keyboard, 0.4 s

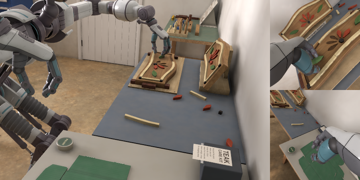R -240 336 667, -1 100 0, 97 0 23, 19, tips 21 39 153, 33 78 155, 9 78 155. L 187 538 1675, 2 100 -1, -87 3 49, 35, tips 21 -31 153, 34 -85 155, 9 -88 155. Camera 609, 3 44 90, 100 -6 0

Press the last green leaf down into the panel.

L> d7 f2 s4 x18 index 0 0 -1 middle 1 2 0
